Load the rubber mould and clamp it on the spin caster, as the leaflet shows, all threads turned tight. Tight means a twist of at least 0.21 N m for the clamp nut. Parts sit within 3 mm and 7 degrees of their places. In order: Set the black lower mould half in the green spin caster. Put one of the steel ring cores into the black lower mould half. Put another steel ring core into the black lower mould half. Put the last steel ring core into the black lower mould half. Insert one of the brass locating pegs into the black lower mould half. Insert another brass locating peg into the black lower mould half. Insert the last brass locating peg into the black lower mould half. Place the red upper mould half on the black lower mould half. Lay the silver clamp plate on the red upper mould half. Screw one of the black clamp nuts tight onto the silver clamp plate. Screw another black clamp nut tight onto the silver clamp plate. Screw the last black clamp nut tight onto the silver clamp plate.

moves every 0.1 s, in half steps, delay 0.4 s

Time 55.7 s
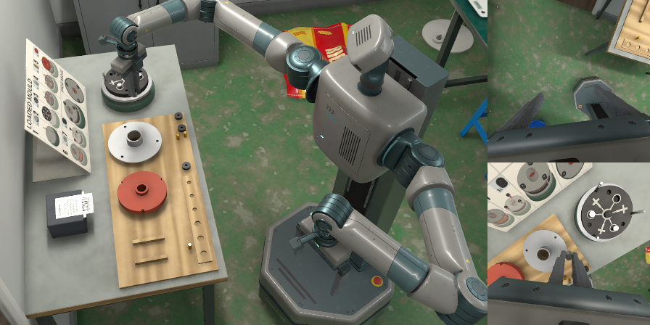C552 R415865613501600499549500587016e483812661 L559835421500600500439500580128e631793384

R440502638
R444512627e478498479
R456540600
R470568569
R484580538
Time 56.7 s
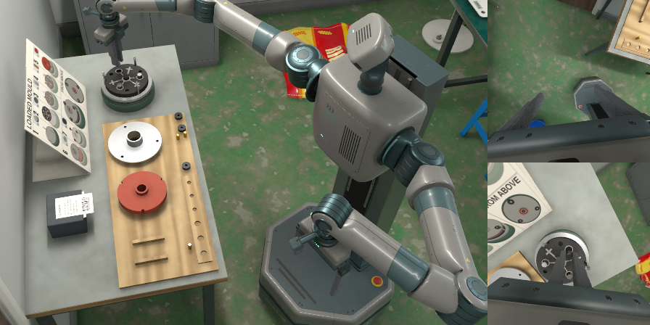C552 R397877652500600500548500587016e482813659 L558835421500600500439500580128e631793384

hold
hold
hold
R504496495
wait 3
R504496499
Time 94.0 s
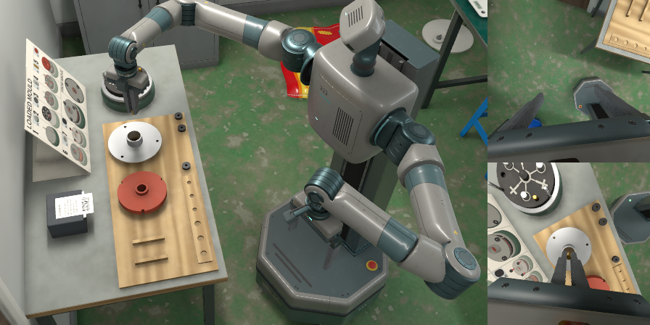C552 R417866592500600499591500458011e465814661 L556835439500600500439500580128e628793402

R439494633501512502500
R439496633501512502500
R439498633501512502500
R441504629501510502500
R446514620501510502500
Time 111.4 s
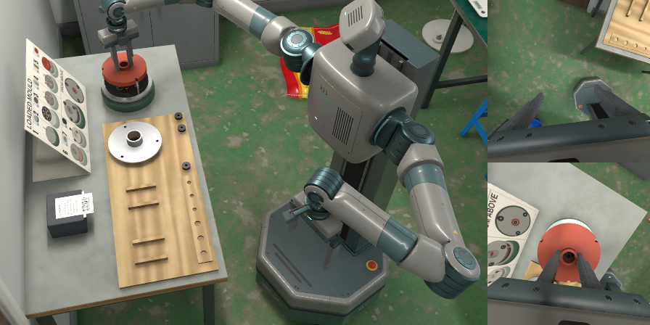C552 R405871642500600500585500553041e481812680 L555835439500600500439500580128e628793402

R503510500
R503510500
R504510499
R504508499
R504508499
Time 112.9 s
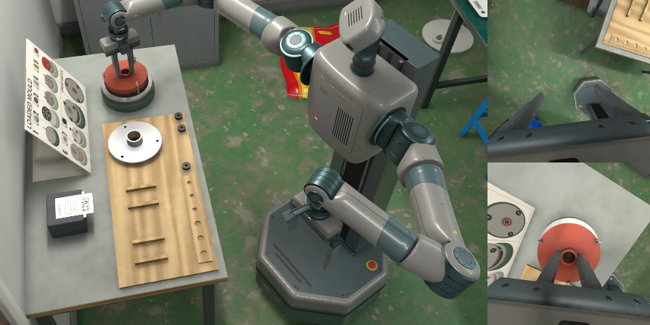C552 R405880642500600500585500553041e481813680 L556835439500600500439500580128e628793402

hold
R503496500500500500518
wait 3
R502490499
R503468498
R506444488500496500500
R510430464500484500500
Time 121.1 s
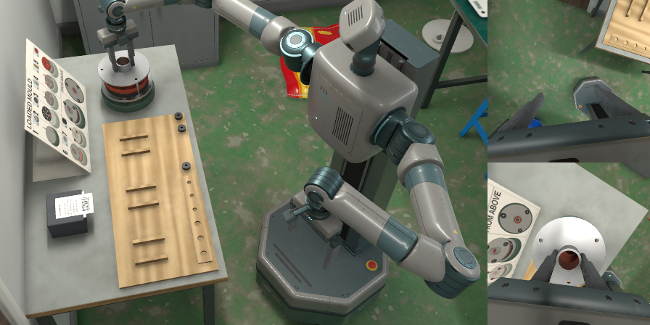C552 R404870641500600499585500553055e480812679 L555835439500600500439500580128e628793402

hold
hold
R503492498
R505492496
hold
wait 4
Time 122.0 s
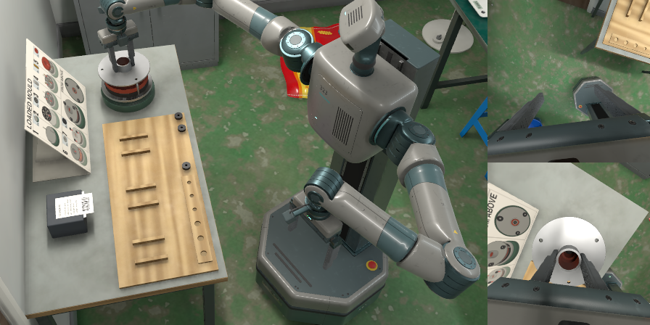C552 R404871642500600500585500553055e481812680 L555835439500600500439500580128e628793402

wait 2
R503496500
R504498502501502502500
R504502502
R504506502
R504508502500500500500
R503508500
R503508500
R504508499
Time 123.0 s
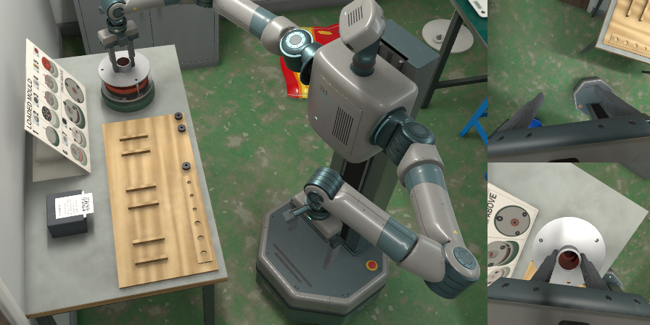C552 R405872642500600500585500553055e481812680 L555835439500600500439500580128e628793402

R504510499
R504510499
R503510500
R503510500
R503510500
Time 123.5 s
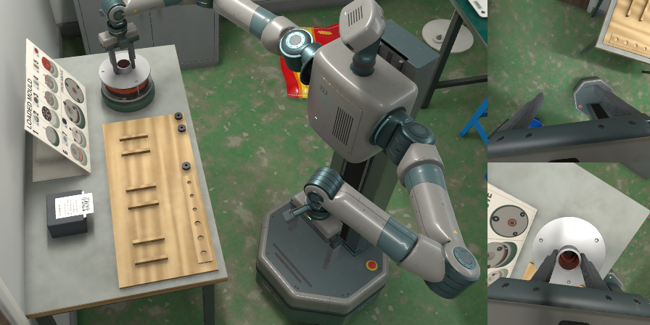C552 R405875642500600500585500553055e481813680 L555835439500600500439500580128e628793402

R504508499
hold
hold
hold
R503502500500500500516
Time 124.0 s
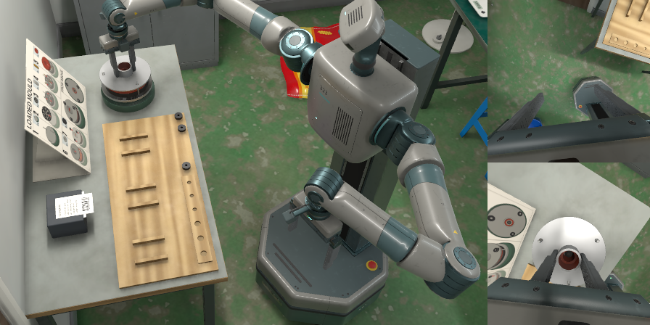C552 R405878642500600500585500553055e481813680 L555835439500600500439500580128e628793402

hold
hold
hold
R502494499
R502474499
R506450498
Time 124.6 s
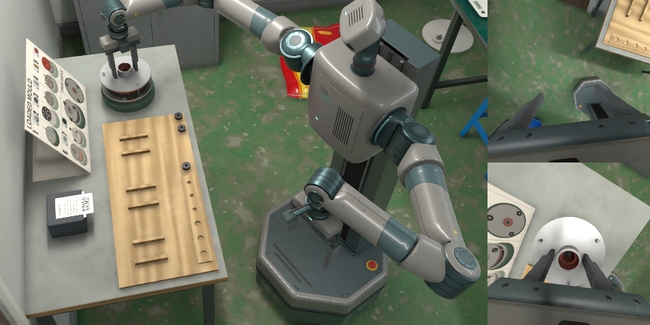C552 R405878642500600500585500553071e481813680 L556835439500600500439500580128e628793402

R518424491500496500500
R537418479500492500500
R566434461500484500500
R590460446500480500474
R610482436500476500500
R619492428500474500500
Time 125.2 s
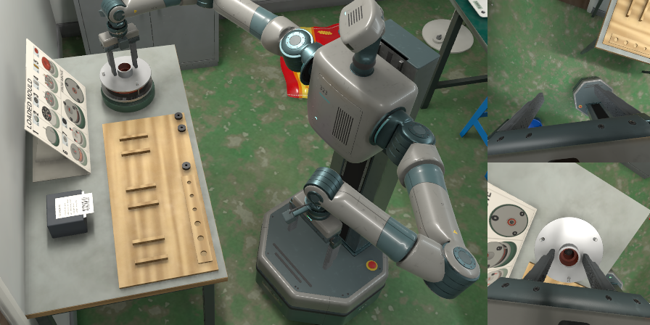C552 R407869641500600500584500554071e482812681 L555835439500600500439500580128e628793402

R624498425499474498500
R624498425499472498500
R624500425499472498500e513498513
R623504427500472497500e506504508
R617522430500474497500
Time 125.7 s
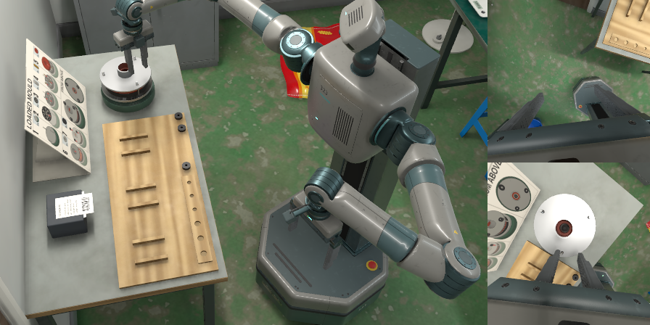C552 R426864629499600500575501567045e488808687 L556835439500600500439500580128e628793402

R602546439499474496500
R574580455498474497500
R548606473498474497500
R526622488499478498500
R514618495499482498500
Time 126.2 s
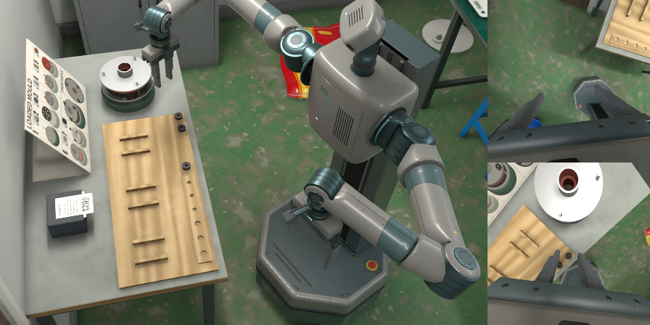C552 R447866616499600501562500578045e491808688 L556835439500600500439500580128e628793402

R506600498
R504572499498494501500
R503542500
R503518500
hold
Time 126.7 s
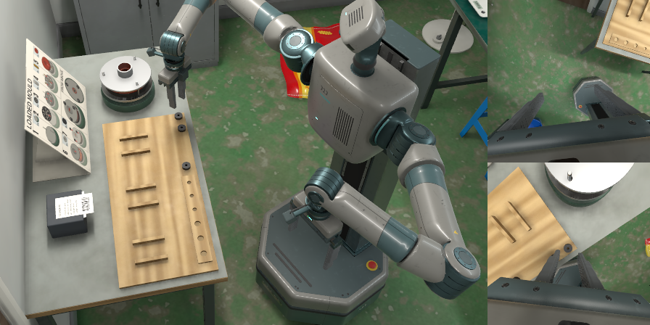C552 R455887611500600501550499587045e490810688 L556835439500600500439500580128e628793402

hold
hold
hold
hold
R500498500
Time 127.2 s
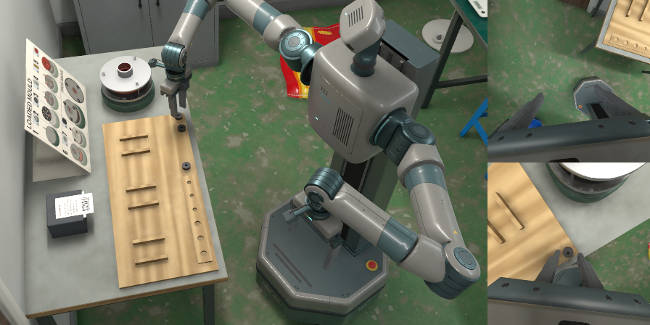C552 R455895611500600500548500588045e489810687 L556835439500600500439500580128e628793402

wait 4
R503498500
hold
hold
R502510499
R502520499
R502530499
R502532499
R502524499
R503516500
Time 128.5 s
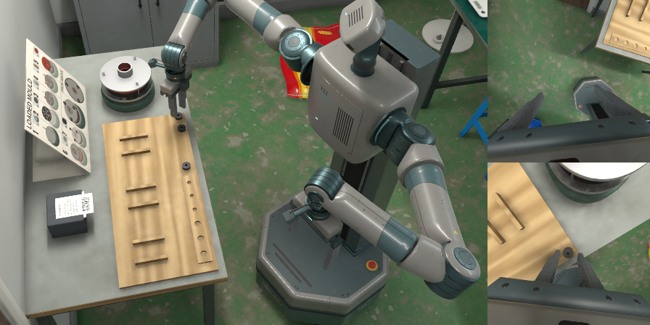C552 R455895611500600500548500588045e489810687 L556835439500600500439500580128e628793402

hold
hold
hold
R502498499500500500460
R502498499500500500460
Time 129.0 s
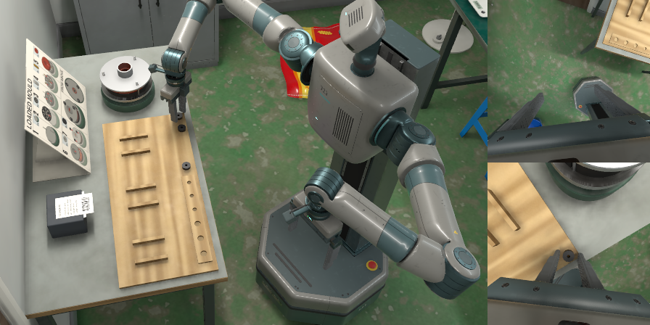C552 R454901611500600500548500588045e488811686 L556835439500600500439500580128e628793402

R502498499500500500467
hold
hold
hold
R503472500
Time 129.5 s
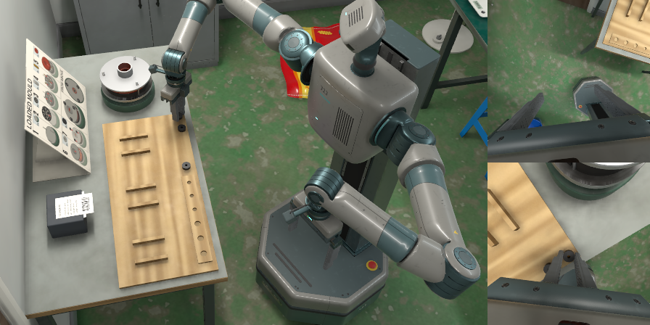C552 R454901611500600500548500588028e488812686 L556835439500600500439500580128e628793402

R503444500500498500500
R503404500500492500500
R502378503500484500500
R501360502500480500500
R498356507500476500500
R483366523502474499500
R463386547502474499500
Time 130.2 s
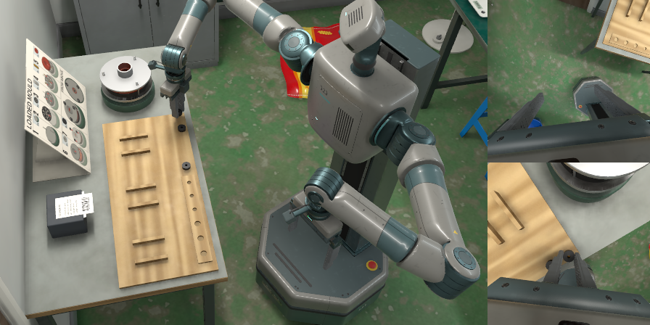C552 R454892611500600500546500589028e490809688 L556835439500600500439500580128e628793402

R439422575502474499500e515496513
R421456597500474500500e522496516
R409480608500474500500e519502515
R404492615501474502500e515498509
R402496616501474502500e505500504
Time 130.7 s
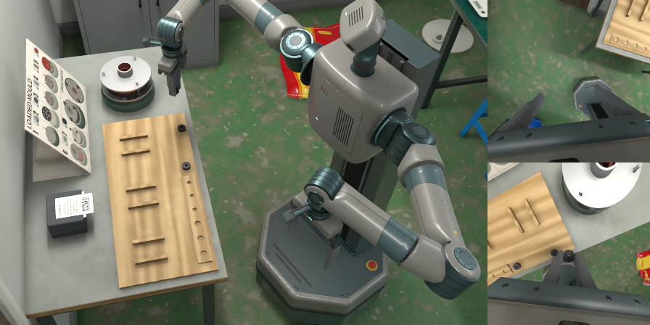C552 R451866615500600500531500595028e493806690 L556835439500600500439500580128e628793402

R402498616502474503500
R402498616502472503500
R403502613502474503500
R409512605502476503500
R421526591502482503500
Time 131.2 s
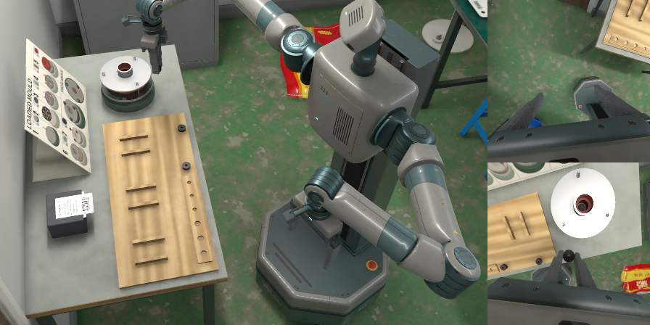C552 R432862636501600499513501599028e496806692 L556835439500600500439500580128e628793402

R446540567502488503500
R469548542
R487538520
hold
hold
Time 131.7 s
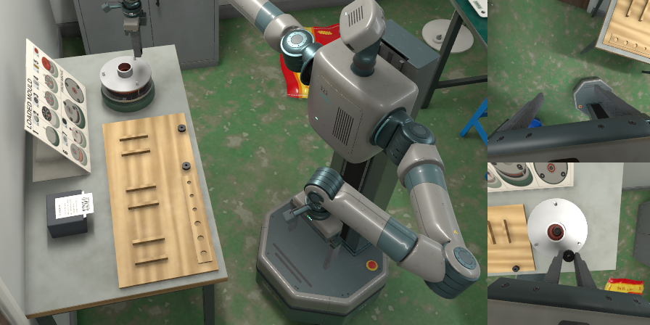C552 R413866658501600499496501600028e492807689 L555835439500600500439500580128e628793402

hold
hold
R502498499
hold
hold
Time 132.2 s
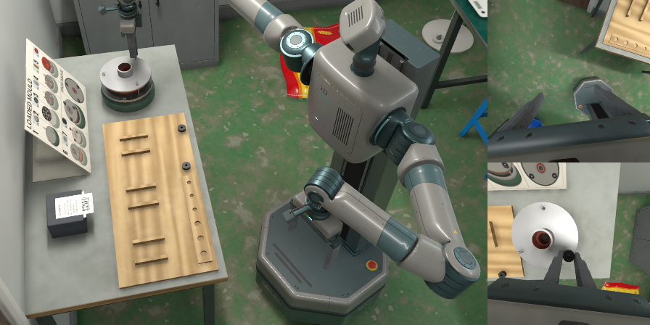C552 R411871661500600500495500600028e492808689 L556835439500600500439500580128e628793402

hold
R503498500500498500500
R504500499500486500500
R504502499500474500500
R504504499500476500500
R504508499
R504510499
R504512499
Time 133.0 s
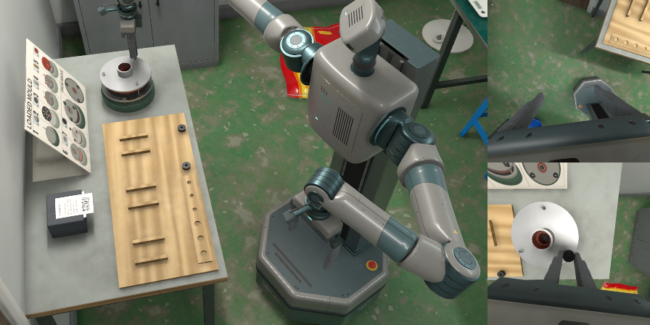C552 R411871660500600500489500599028e492808689 L556835439500600500439500580128e628793402

R504512499
R503514500
R502514499
R502510499
hold
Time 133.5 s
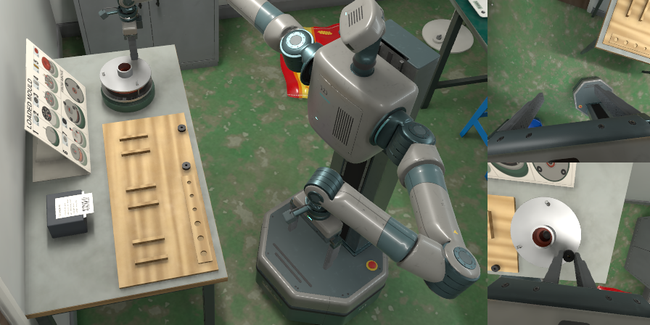C552 R411874660500600500483500599028e492808689 L556835439500600500439500580128e628793402

hold
hold
R503502498500544500500
R503502498500590500500
R503502498500628500500
R504502499500644500500
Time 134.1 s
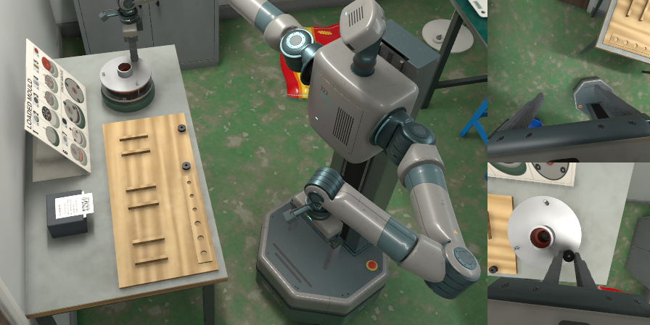C552 R411875660500600500483500599028e492808689 L556835439500600500439500580128e628793402

R504502499500648500500
R504502499500650500500
R504502499500650500500
R504502499499652498500
R504502499499652498500e496508498
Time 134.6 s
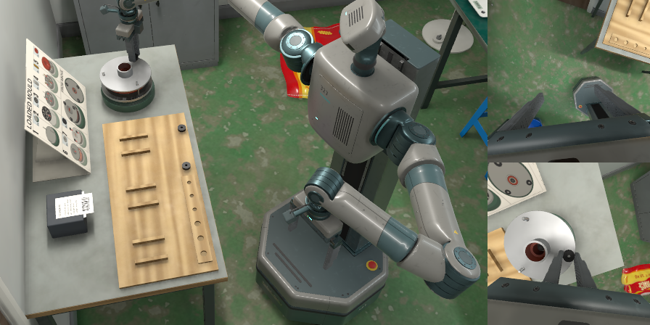C552 R411875660500600500556500583028e492807689 L556835439500600500439500580128e628793402

R504502499499652498500
R504502499500650500500
R504502499500650500500
R504502499500650500500
R504502499500650500500
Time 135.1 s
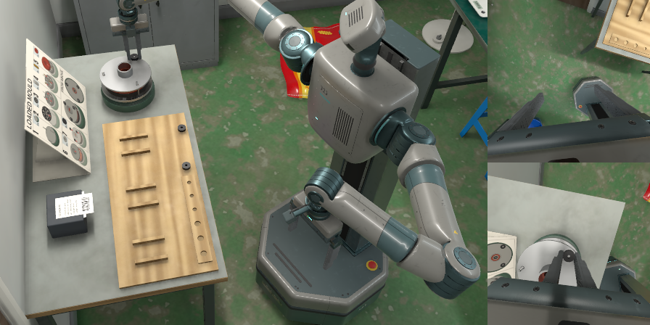C552 R411876660500600500600500494028e492808689 L556835439500600500439500580128e628793402

R504500499500652500500
R504500499500652500500
R506500498500652500500
R506500498500650500500
R506500498500650500500
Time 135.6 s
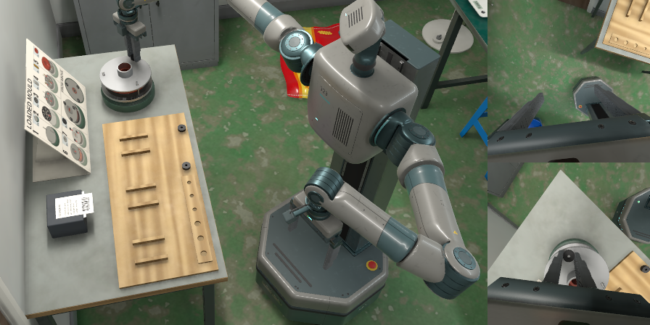C552 R411876660500600500556500417028e492808689 L556835439500600500439500580128e628793402

R506500498499650498500
R506500498499650498500e496510498 Le496500498
R506500498499650498500
R504500499499654498500
R504500499500662500500
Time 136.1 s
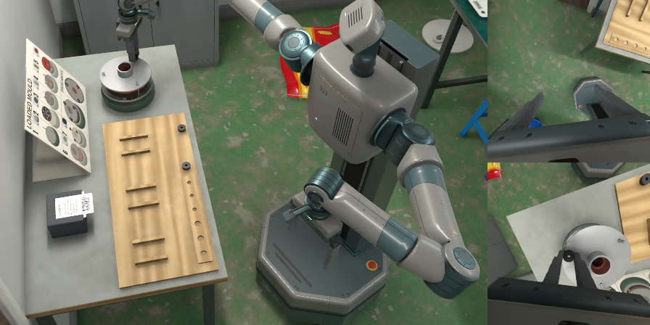C552 R411876660499600500457500410028e492807689 L555835439500600500439500580128e628793402

R504500499500658500500
R504500499500652500500
R504500499500650500500
R504500499500642500512
R504500499500604500500
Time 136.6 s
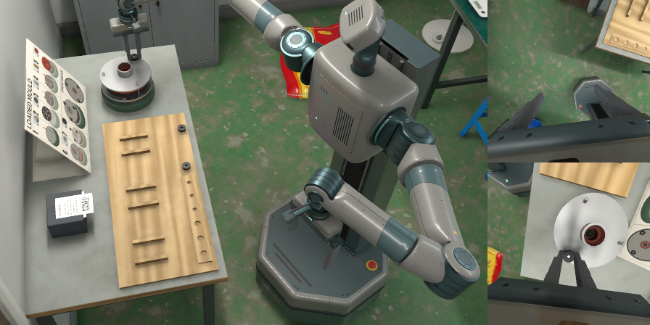C552 R411876660500600500400500490027e492808689 L556835439500600500439500580128e628793402

hold
R503496500500524500500
R503496500500500500500
R502496499500456500500
R503498498500410500500
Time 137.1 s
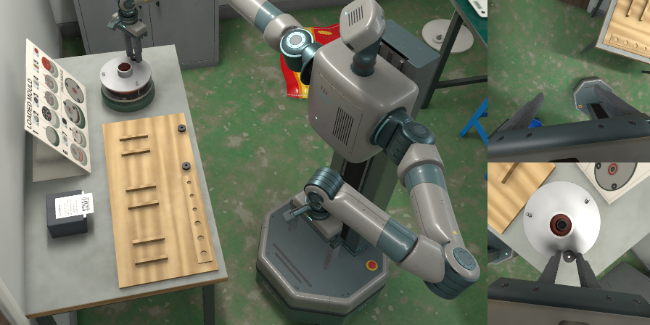C552 R411876660500600500432500573039e492808689 L556835439500600500439500580128e628793402

R503498498500374500500
R503498500500358500500
R503496500500352500500
R503496500500350500500
R503498500500350500500e497508502
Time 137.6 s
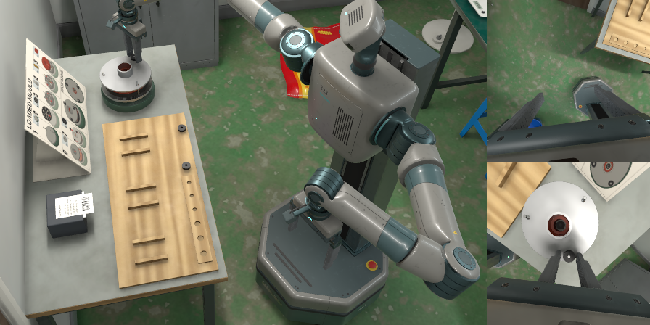C552 R411876660500600500418500557039e492807689 L556835439500600500439500580128e628793402

R503498500500350500500
R502498499500350500500
R502498499500350500500
R503498500500350500500
R503498500498350501500
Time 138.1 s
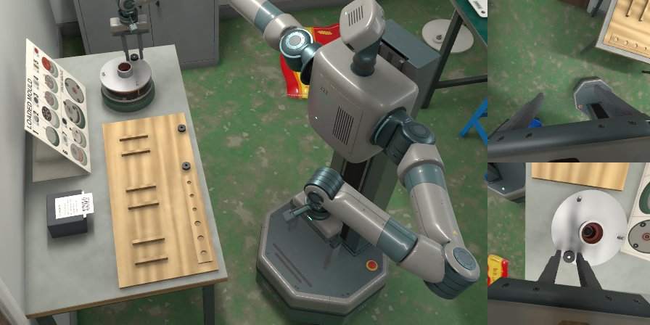C552 R411876660500600500408500460039e492808689 L556835439500600500439500580128e628793402

R503496500500350500500
R503496500500350500500
R502496499500350500500
R502498499500350500500
R503498500500350500500
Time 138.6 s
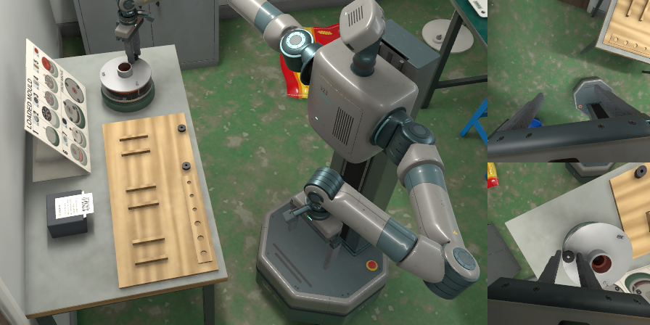C552 R411876660500600500498500400039e492808689 L556835439500600500439500580128e628793402

R503498500500350500500
R503498500500350500500
R504498499500350500500e496506501
R504498499500350500500
R502496499500350500500
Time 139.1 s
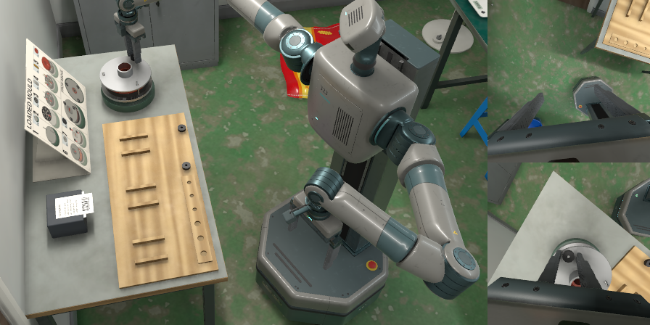C552 R411876660500600500579500439039e492807689 L556835439500600500439500580128e628793402

R502496499500350500500
R502498499500350500500
R503498500500350500500
R503498500500350500500
R503498500500350500500
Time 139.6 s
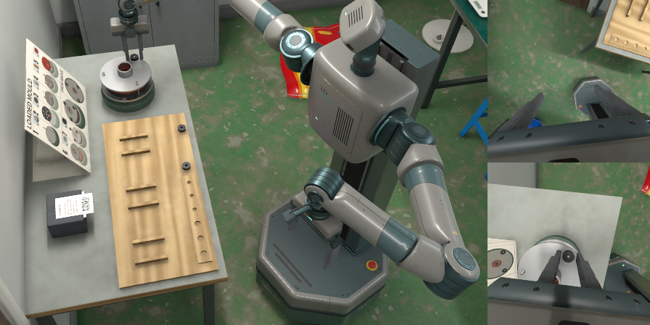C552 R411876660500600500589500546039e492808689 L556835439500600500439500580128e628793402

R503498500500358500500
R503498500500396500500
R503496500500440500500
hold
R502496499500492500461
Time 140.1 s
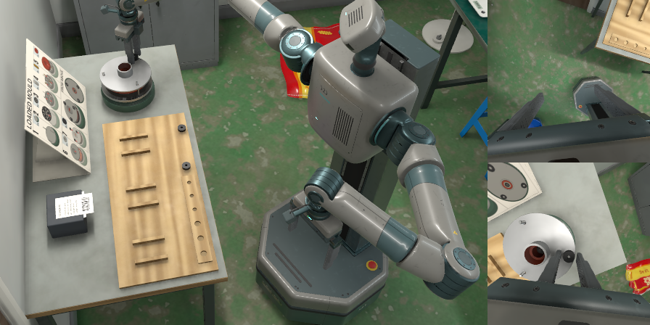C552 R411877660500600500506500600039e492807689 L556835439500600500439500580128e628793402

hold
hold
hold
hold
hold
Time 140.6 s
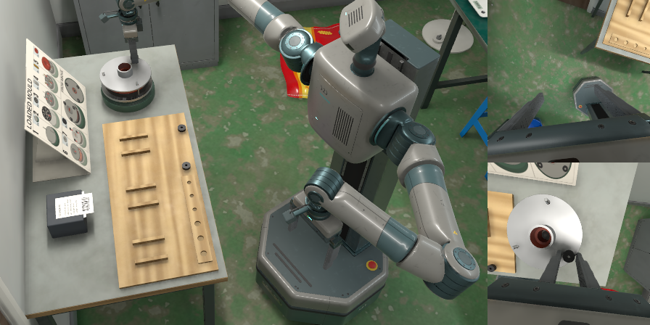C552 R411876660500600500480500598027e491807689 L556835439500600500439500580128e628793402

R503498498501546502500
R503498498501592502500
R503498498500630500500e497506500
R504498499500646500500
R503498500500650500500
R503498500500650500500
R503498500500650500500
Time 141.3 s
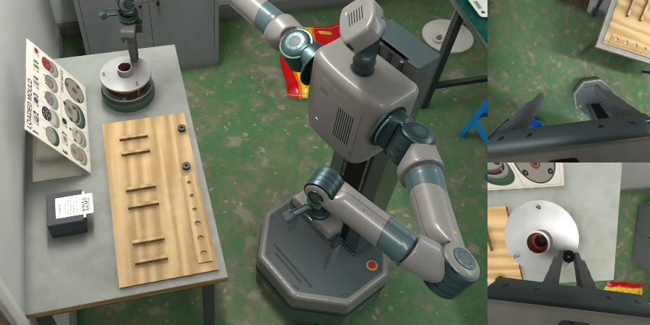C552 R411876660500600500517500599027e492807689 L556835439500600500439500580128e628793402

R503498500500650500500
R504498499500650500500
R504498499500650500500
R504498499500650500500
R504498499500652500500
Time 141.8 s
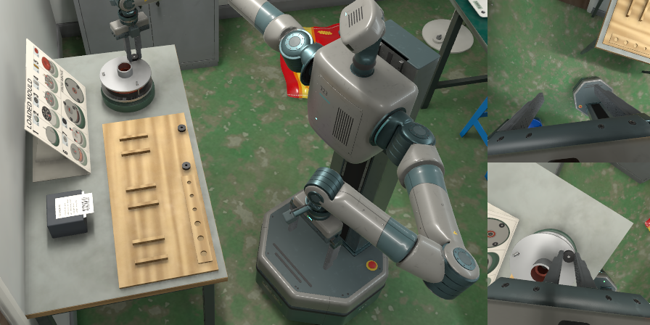C552 R411876660500600500593500536027e492808689 L556835439500600500439500580128e628793402

R504498499500652500500e494508499
R504498499499650498500
R504498499499650498500
R504498499500650500500
R504498499500650500500
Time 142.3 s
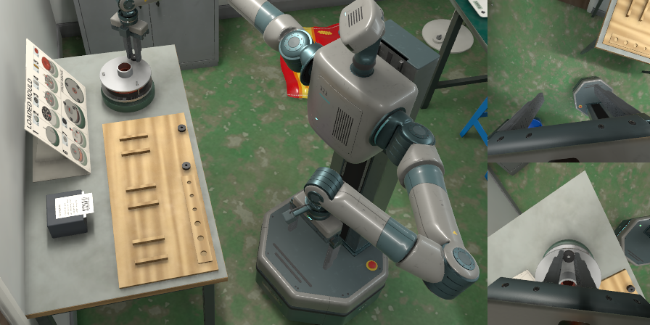C552 R411877660500600500578500438027e492807689 L555835439500600500439500580128e628793402

R504498499500650500500
R504498499500650500500
R504498499500652500500
R504498499498652501500
R504498499498650501500
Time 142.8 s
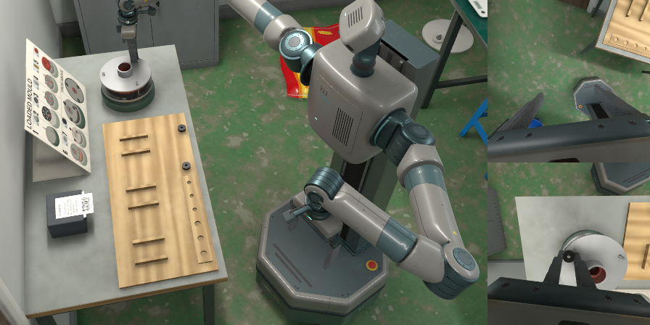C552 R411877660500600500477500403027e492808689 L556835439500600500439500580128e628794402

R504498499500650500500
R504498499500650500500e497508500 Le499500498
R503498498498650501500
R503498498498652501500
R503498498500654500500
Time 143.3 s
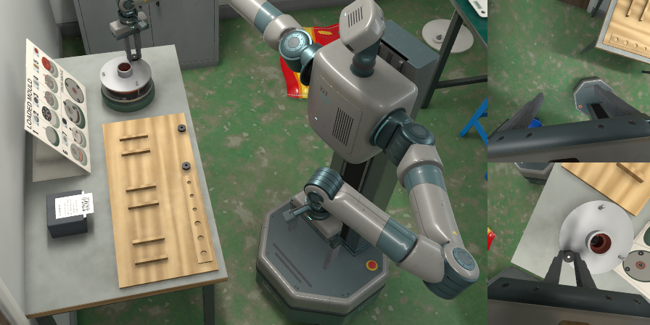C552 R411877661500600500404500471027e492807689 L556835439500600500439500580128e628794402

R503498498500644500512
R503498498500606500500
hold
hold
R503496500498500501500
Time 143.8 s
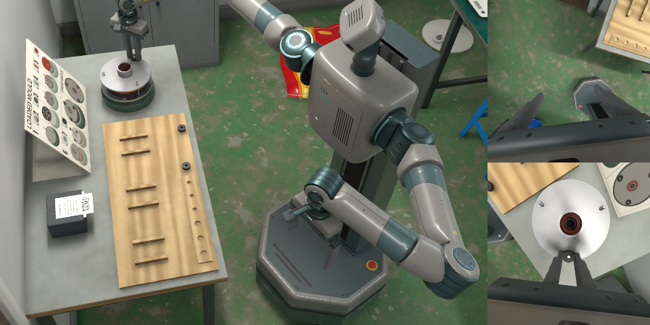C552 R411877660500600500425500566039e491808689 L556835439500600500439500580128e628793402

R503496500498456501500
R503496500500410500500
R503498500501374502500
R503498500501358502500
R503498500500352500500
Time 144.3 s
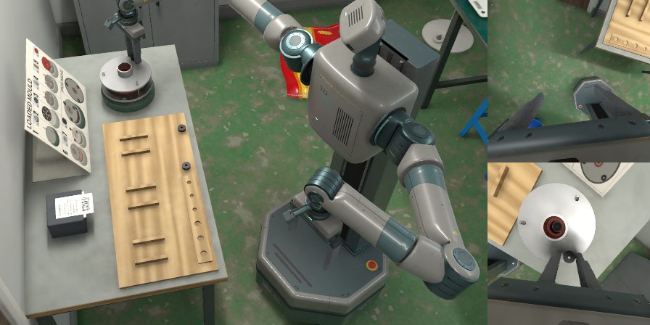C552 R411877660500600500433500574039e492808689 L556835439500600500439500580128e628793402

R503496500500350500500
R502496499500350500500
R502496499500350500500
R503498500500350500500e498506501
R503498500500350500500
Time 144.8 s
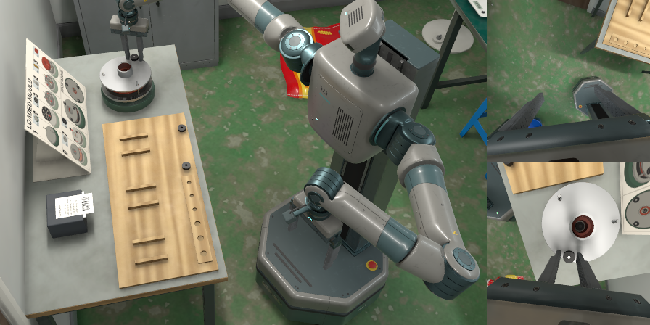C552 R411877660500600500402500480039e491807689 L556835439500600500439500580128e628793402

R503498500498350501500
R504496499498350501500
R504498499498350501500
R503496500500350500500
R502498499500350500500
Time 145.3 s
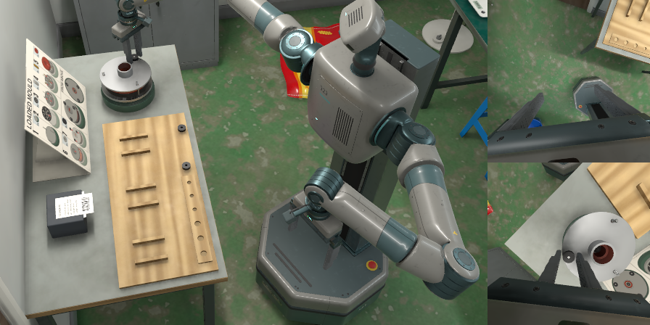C552 R411877660500600500457500410039e491808689 L556835439500600500439500580128e628793402

R502496499500350500500
R502498499500350500500
R503498500500350500500
R503498500498350501500
R503496500498350501500e498506501
